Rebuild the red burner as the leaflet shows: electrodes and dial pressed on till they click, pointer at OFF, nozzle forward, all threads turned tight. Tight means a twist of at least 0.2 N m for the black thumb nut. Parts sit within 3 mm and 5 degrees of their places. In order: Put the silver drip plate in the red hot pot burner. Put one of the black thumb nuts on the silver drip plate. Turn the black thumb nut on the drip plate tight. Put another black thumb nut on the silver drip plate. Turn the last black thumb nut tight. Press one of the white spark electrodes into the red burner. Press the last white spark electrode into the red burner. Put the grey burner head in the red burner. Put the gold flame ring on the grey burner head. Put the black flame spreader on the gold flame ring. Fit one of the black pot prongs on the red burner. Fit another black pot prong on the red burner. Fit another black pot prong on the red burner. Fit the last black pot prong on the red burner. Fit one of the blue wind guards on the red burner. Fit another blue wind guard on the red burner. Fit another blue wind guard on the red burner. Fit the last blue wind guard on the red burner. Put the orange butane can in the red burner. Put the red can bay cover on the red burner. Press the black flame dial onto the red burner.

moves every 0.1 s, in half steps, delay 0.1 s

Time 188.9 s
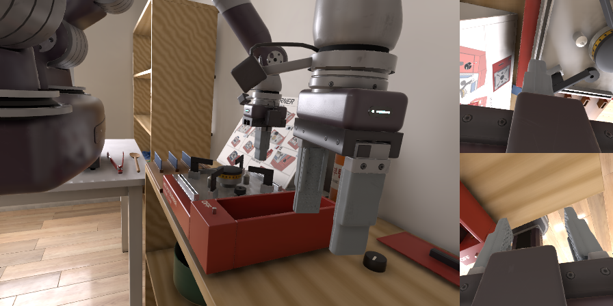C512 R524534310499600500516500401069e482421310 L522540411499600501409500460000e471436404

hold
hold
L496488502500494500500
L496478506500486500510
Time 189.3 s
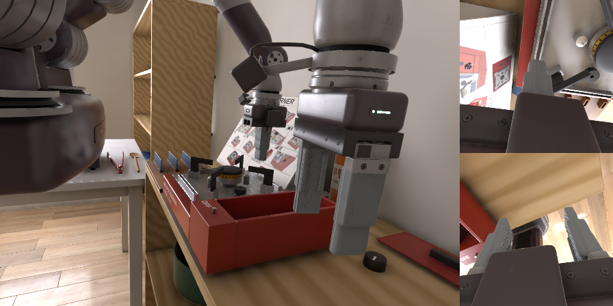C512 R524534310499600500516500401069e482421310 L522540412499600501409500459000e471436404

L495480516500468498507
L495490524500448498500
L493500532500428500505
L492504540500414500508
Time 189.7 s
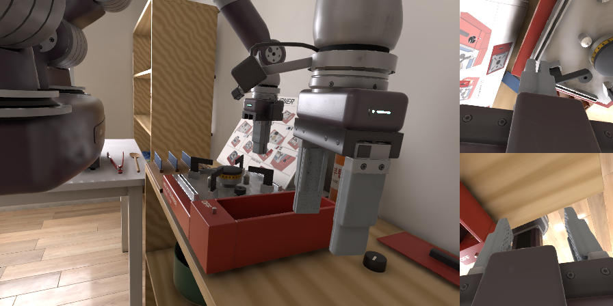C512 R524534310499600500516500401069e482421310 L521537415500600501426500433005e469434406

L492506542500408500500
L490506540500406500504
L488506538500406500500
L488506536502406500504
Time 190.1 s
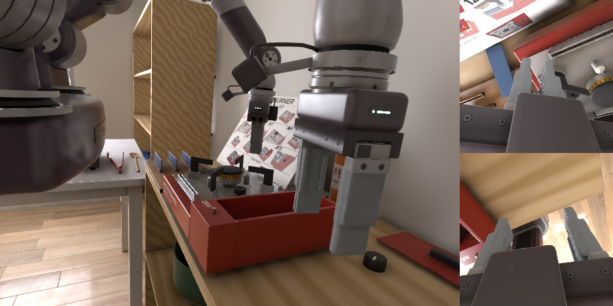C512 R524534310499600500516500401069e482421310 L520539424499600500487500401016e469436411

L486506533502404500500
L483506531500406498505
L479506529500406498500
L479506525500406500504
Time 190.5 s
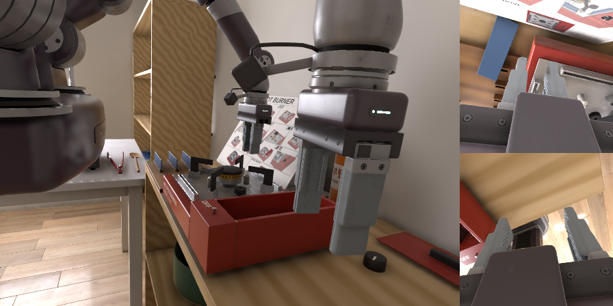C512 R524534310499600500516500401069e482421310 L517541432500600500556500417025e468436415

L477504523500406500500
L475504521502406500504
L471506519502406500500
L471506517500406500505
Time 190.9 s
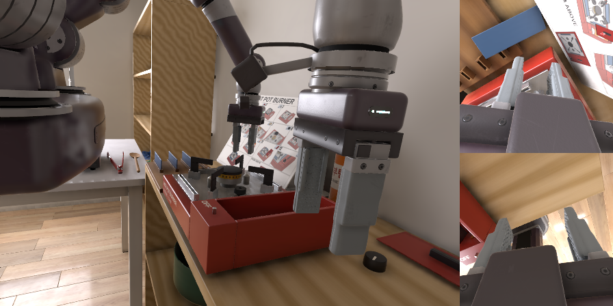C512 R524534310499600500516500401069e482421310 L512542437500600500597500475033e466436418

L467506515500406500500
L465506510500406500504
L464506508500404500500
L464506506500404500504
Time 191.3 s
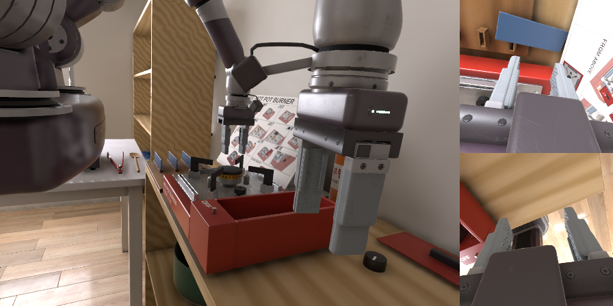C512 R524534310499600500516500401069e482421310 L505544440500600500589500546042e463434421

L460506502500406500500
L458506500500406502505
L458506500500408502500
L458506500500410500500
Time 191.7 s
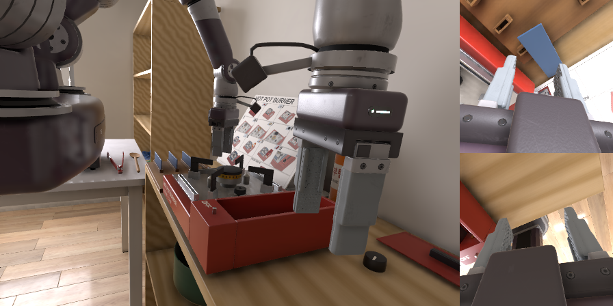C512 R524534310499600500516500401069e482421310 L496546440500600499536501593051e460432422

L464508500502422500500
L470512501500438502503
L482516501500460500500
L488520499500480500500
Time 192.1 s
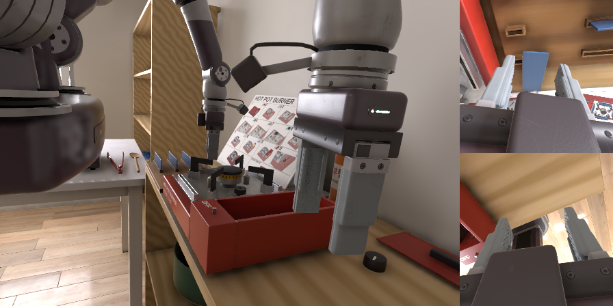C512 R524534310499600500516500401069e482421310 L490548441500600499483501598054e458431423

L494514498500492500500
hold
L498498500
hold
L498500500
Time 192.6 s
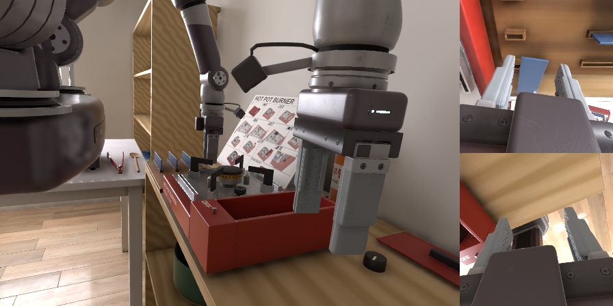C512 R524534310499600500516500401069e482421310 L489551440500600499477501597054e458433424

L500508498
L500518498
L500526498
L498530498
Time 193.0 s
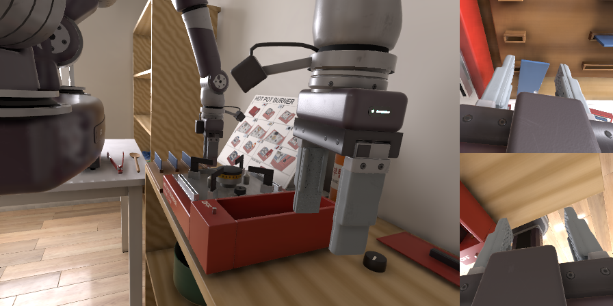C512 R524534310499600500516500401069e482421310 L489554440500600499477501597054e459435424

L498528498
L498520500
L498512500
L498506500
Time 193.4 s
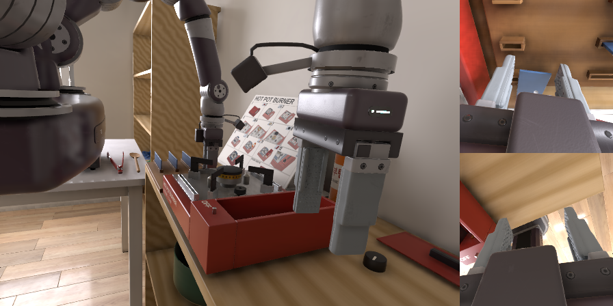C512 R524534310499600500516500401069e482421310 L489560440500600499477501597054e462439426

L498502500
L498500500
L498500500502500500496
hold
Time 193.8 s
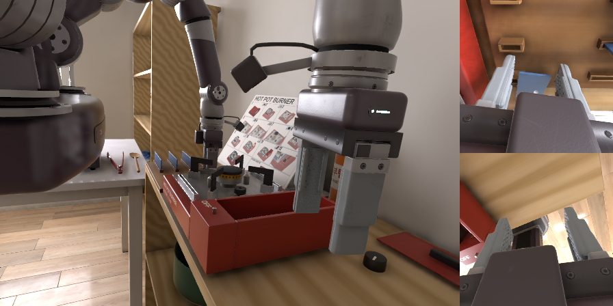C512 R524534310499600500516500401069e482421310 L489560440500600500477500597054e462440426

L498498498500500500496
L498498500500500500496
L498498500500500500496
L498498500500500500496
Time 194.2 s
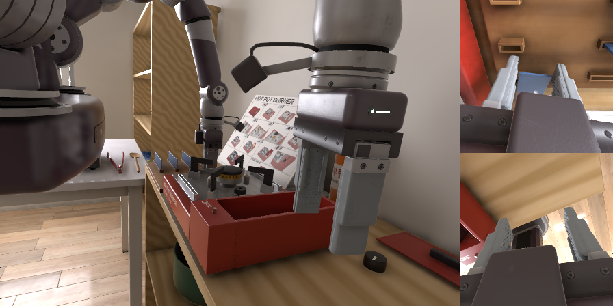C512 R524534310499600500516500401069e482421310 L489560440500600500477500597044e463440426

L498498500500500500496
L500498500500500500496
L500498500500500500496
hold
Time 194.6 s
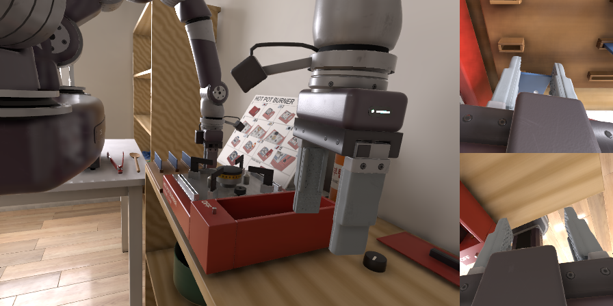C512 R524534310499600500516500401069e482421310 L489560440500600500477500597040e463440426

L496498500500500500496
L492492498
L488484497
L488474497
L490466498
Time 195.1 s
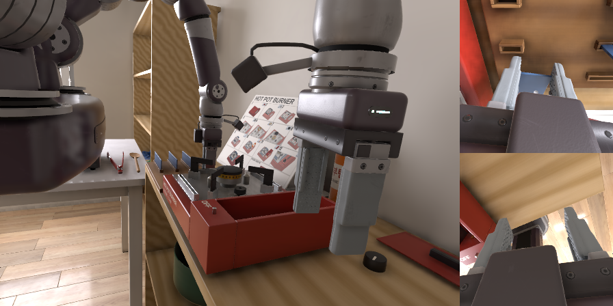C512 R524534310499600500516500401069e482421310 L488559440500600500477500597039e462438425

L494460498
L494458498
L496462500
L496470500
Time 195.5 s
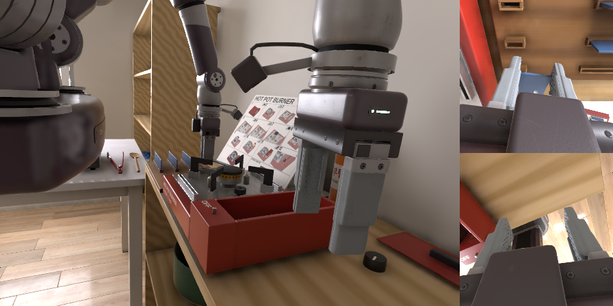C512 R524534310499600500516500401069e482421310 L486551439500600500477500597039e457432423

L498482500
L498494500
hold
hold
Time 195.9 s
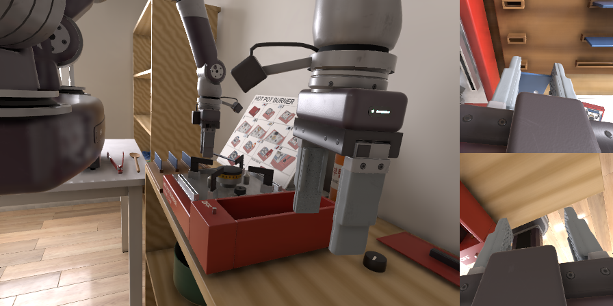C512 R524534310499600500516500401069e482421310 L486547440500600500477500597039e455429422

L498486500
L498468498
L500442498
L500422498498502500500
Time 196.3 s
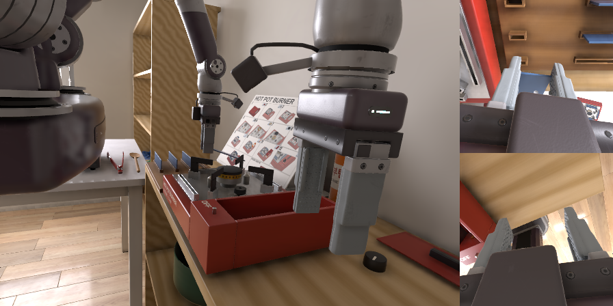C512 R524534310499600500516500401069e482421310 L486542439500600500477500597039e454427421

L502412492496510498500
L507414484494522496500
L511444472490540492500
L516476463489554487500
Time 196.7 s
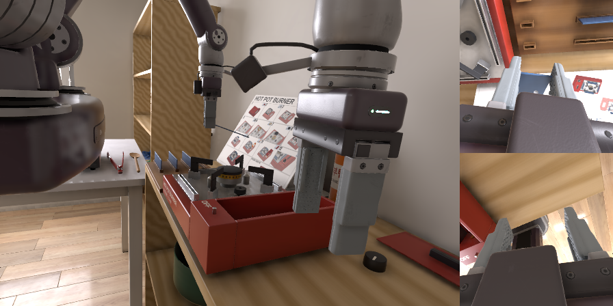C512 R524534310499600500516500401069e482421310 L488524437503600497489503599039e445417416

L518492461489560485500
L518496459489560483500
L518498459489560481500
L518498459491560480500
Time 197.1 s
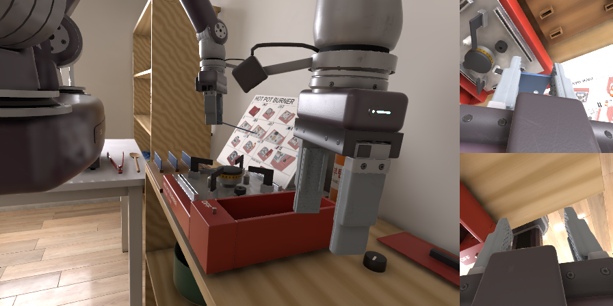C512 R524534310499600500516500401069e482421310 L492523428510599487534509594039e443416414

L518498459493558478500
L518498459493558476500
L518498459493558476500
R498496500500500500489 L518498459495558474500
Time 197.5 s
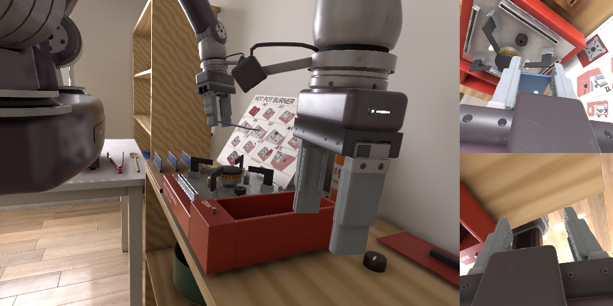C512 R524534310499600500516500401069e482421310 L496522419517595476572504569039e443417413

R498486500 L518496459495558472500
R496474502500500500469 L518496459497556470500
R492454510504496500500 L518498461499554468500
R487440521510490502500 L516496461500554466500e506508498
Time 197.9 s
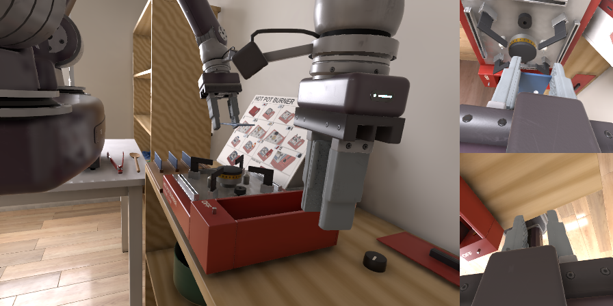C512 R524530311499600500516500401027e480419310 L500522410524591465594488532039e444418412

R474456551520480507500 L516496459500554464500e508508498
R460482578532470509500 L518498461502552464500
R452496590538466508500 L518498461504552462500
R452496590540466506500e498498506 L518496459504550460500
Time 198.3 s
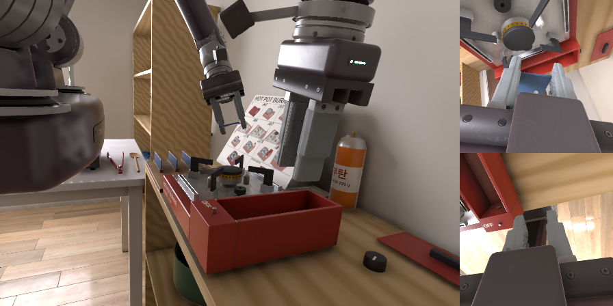C512 R518522323493598516532518407027e474415311 L504522402531584455592463493039e445420411

R450496590542466504500e508498508 L518494461504548460500
R452496590544466502500e514500509 L516494461506548458500
R452494592544468498500 L516496461506548456500
R452494590544470496500 L518496461508546456500
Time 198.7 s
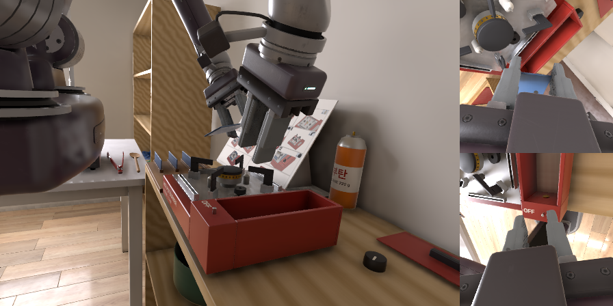C512 R507522343484590542553543427027e475415313 L508521393537576446568439460039e446423410

R454492584542472496500e517512513 L516496461508542454500
R459492574538476496500e517514515 L514496463508540456500e504512496
R470494553530484495500e510510506 L511496470506530466500e506514496
R480494533520490497500 L507496480503520476500
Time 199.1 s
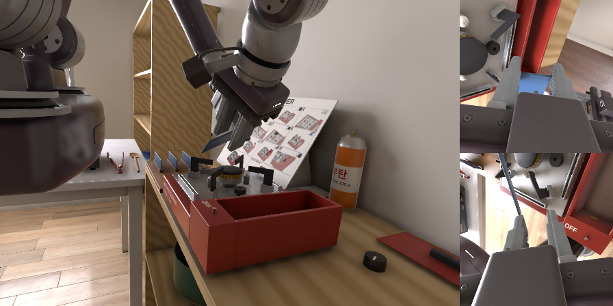C512 R499521360477576561566558453027e477417316 L512521385542567438531426440039e447427408

R489496516
R496498504504498500500
R498498500 L498498498500500500500
hold
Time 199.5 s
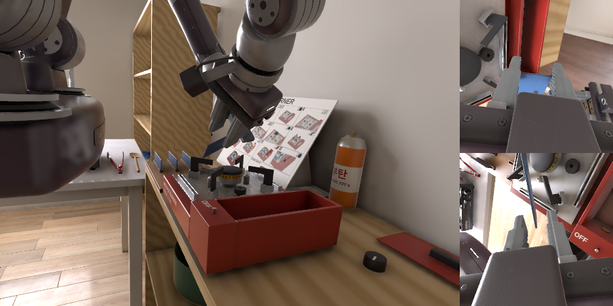C512 R497520363475572565568560459027e478419317 L513520383543564436521424438039e447429408

hold
hold
R496500500
hold
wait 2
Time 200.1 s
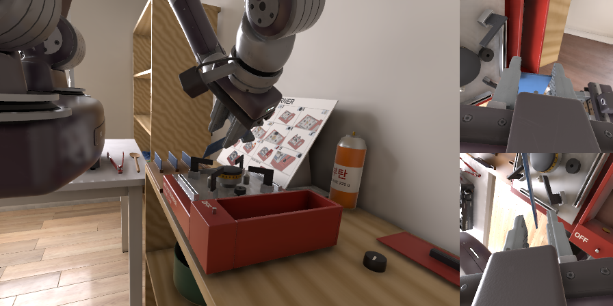C512 R497521363475572565568560459027e478419317 L513520383543564436521424438039e447429408

R494504508498502500500
R491508516494504500500
R491510518494504500500
R491512518496504500500
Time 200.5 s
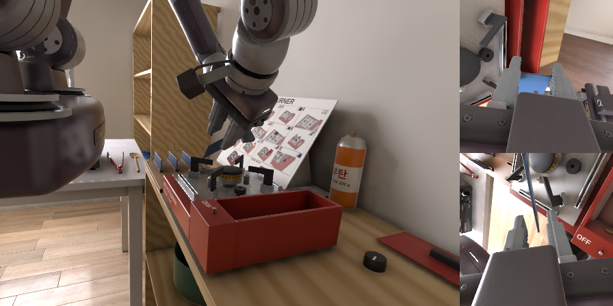C512 R496522365477574563568559456027e478419318 L513520383543564436521425438039e447429408

R491514516
R493514512500502498500
R495514512
R495512512
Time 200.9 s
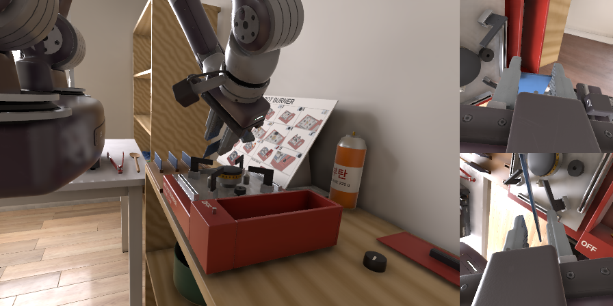C512 R495526369478575563567558454027e478421321 L513520383543564436521424438039e447429408

R494510510
R494508506
R496502504
hold
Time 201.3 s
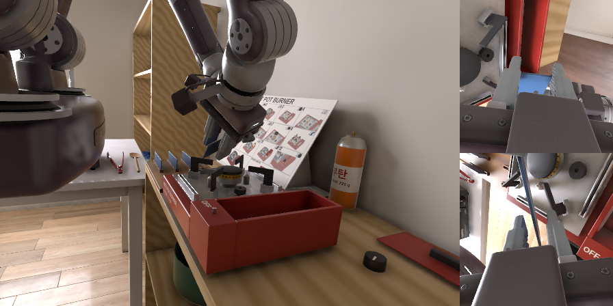C512 R494528371478575563567558454027e479422323 L513520383543564436521424438039e447429408

hold
R498498500500500500473
hold
hold
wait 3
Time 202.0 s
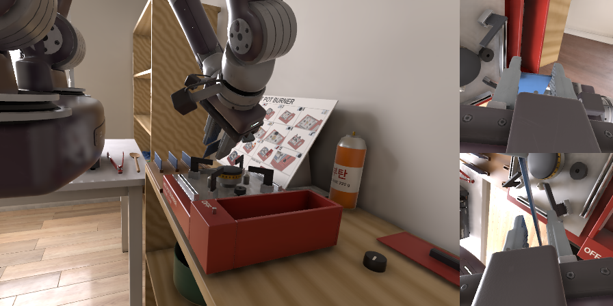C512 R494528371478575563567558454025e479422323 L513520383543564436521424438039e447429408

hold
L498500500
hold
hold
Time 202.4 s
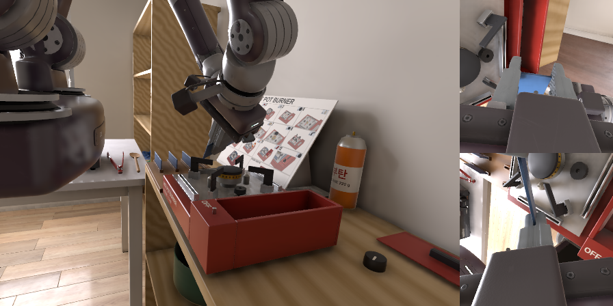C512 R494528371478574563567559455002e480422323 L513520383543564436520424438039e447429408

hold
L498498500502500500516
R500500498
hold
hold
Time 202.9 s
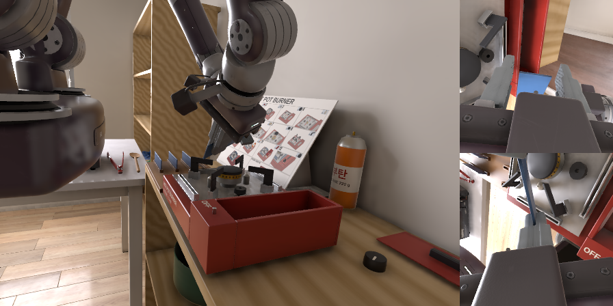C512 R494528371478575563567558454002e479422323 L513520383543564436520424438055e447429408

R498498500
hold
R500500496
R502506492
R507512486
R511516482
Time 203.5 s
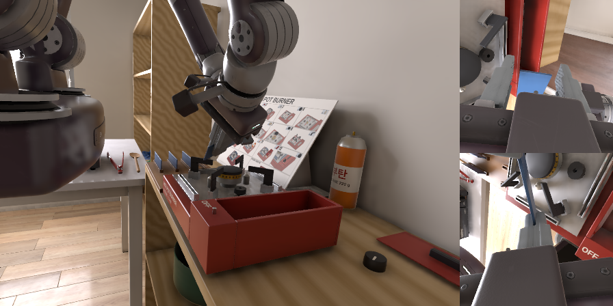C512 R495529370478575563567558454002e480423322 L513520383543564437521425438055e447429408

R509516482
R507512484
R504508490
hold
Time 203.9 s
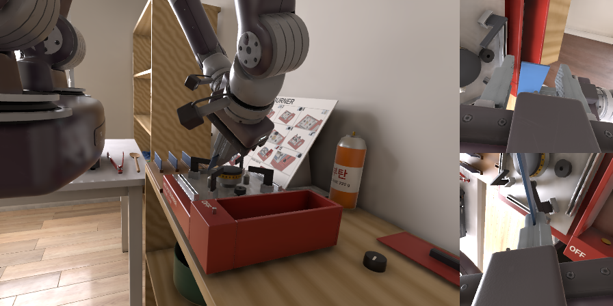C512 R497532366478574563567559454002e484426321 L513520383543564437521425438055e447429408

hold
R498498498
hold
R498498500 L494498506502500502500
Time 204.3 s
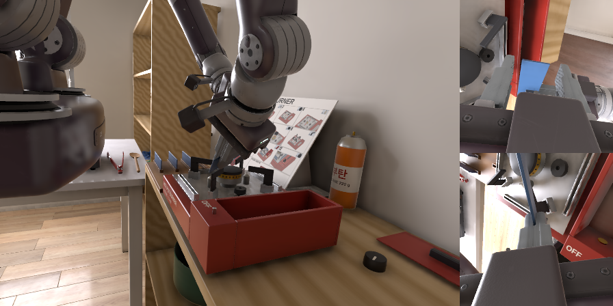C512 R497533366478575563567558454002e484426321 L513520383543564437521425438055e447429408

L485500515506502502500
L472502533512504505500
L457504554520504509500
L445506570526506511500
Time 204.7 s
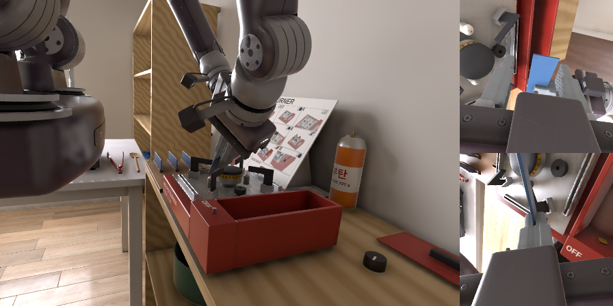C512 R497533366478574563567559454002e484426321 L509521388540569440522429432055e445427409

L438506577528508511500
R498492500498500500500 L436508579529508513500
R500482500496502500500 L436508579529508515500
R504482502484508499500 L436506581529508515500
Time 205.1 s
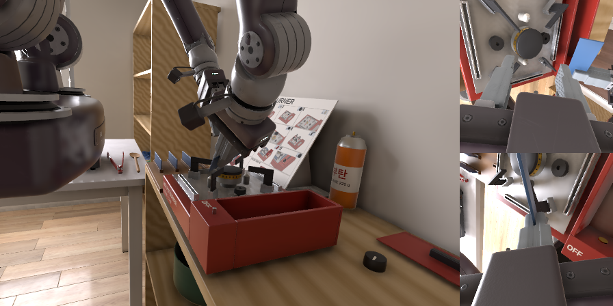C512 R497532366478575562567558453002e484426321 L496522405531583454523447419055e439422411

R508492504464516500500 L436506583531508515500
R510502504450522500500 L436508583531510515500
R514506505446524496500 L436506583529510515500
R516504505446526494500 L436504583527510517500
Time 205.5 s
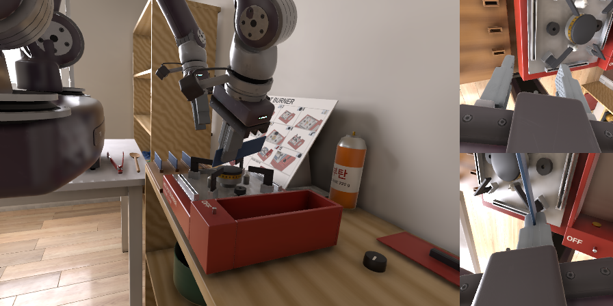C512 R500531367485590540559541431002e479419325 L482524424519594472521468408055e434419413

R514502505450528490500 L438504581527510517500
R514508503457528488500 L440504577527508517500
R510520500464522488500 L441504573527508517500
R508532500474516491500 L449504564523508515500
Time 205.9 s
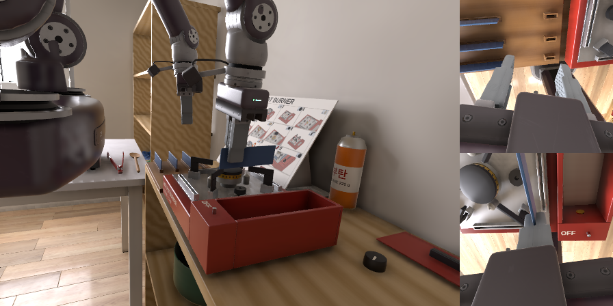C512 R503533368497600508546509411002e477416336 L469525441507599489518488402055e431417416

R502544498 L464502544516506511500
R500544496 L481498525510502506500
R498536494 L492498510
R498522496 L496498500
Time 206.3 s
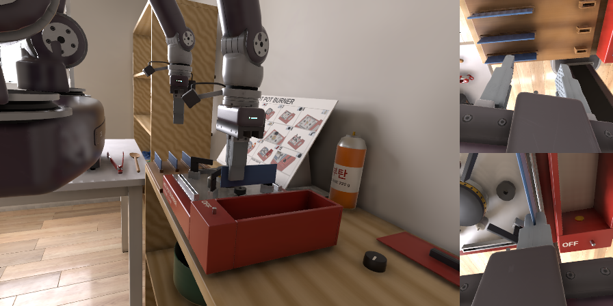C512 R504542368499600500541500409002e481422344 L463526450501600499515499401055e429417417

R498510498
hold
R498498498
hold
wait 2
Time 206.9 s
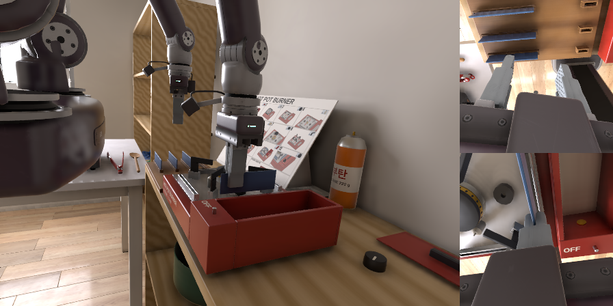C512 R504544368500600500541500409002e482424346 L463526450500600499515499401055e429417417

R500498496 L498498496
hold
R500498498
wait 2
R500502498500500498500
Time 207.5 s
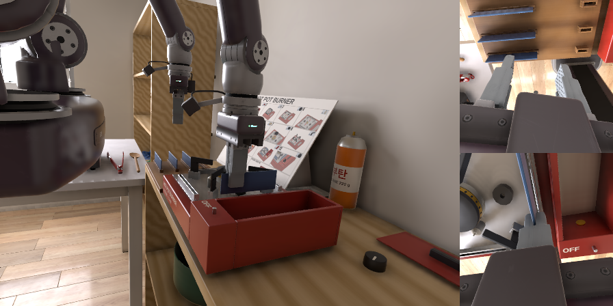C512 R504544368500600500541500409002e482424346 L463526450500600499515499401055e429417417

R500506498
R500508498
R500506500
R500504500500500498500
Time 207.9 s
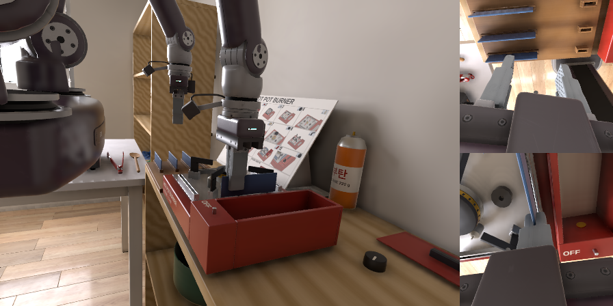C512 R505546368500600500541500409002e483425346 L463526450500600499515499401055e429417417

R500504498
R500504498
R500504498
R498504498
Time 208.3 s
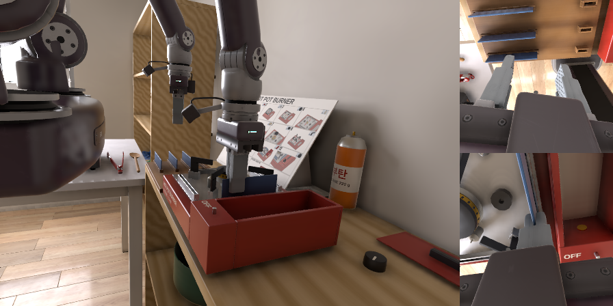C512 R505547368502600500541499409002e483426347 L463526450500600499515499401055e429417417

hold
hold
R496502496
R494500496
R496500494
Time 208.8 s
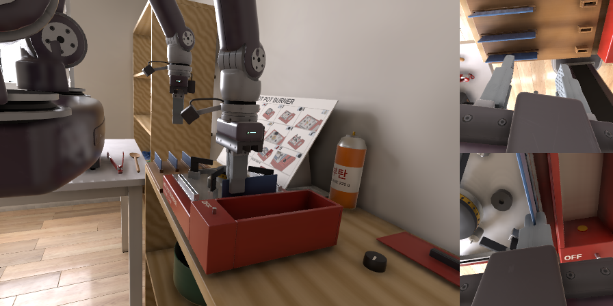C512 R505547368502600501541500409002e483426347 L463526450500600499515499401055e429417417

hold
R500500496
R502498496
R502498498500500500500
